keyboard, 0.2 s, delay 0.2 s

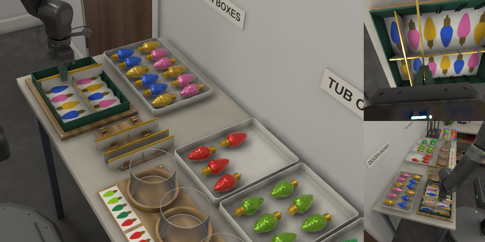R -343 896 1230, -3 100 -2, 53 0 -85, 2. Base. Camera 1722, 3 66 75, 100 -4 0

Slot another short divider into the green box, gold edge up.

> a1 f11 x2
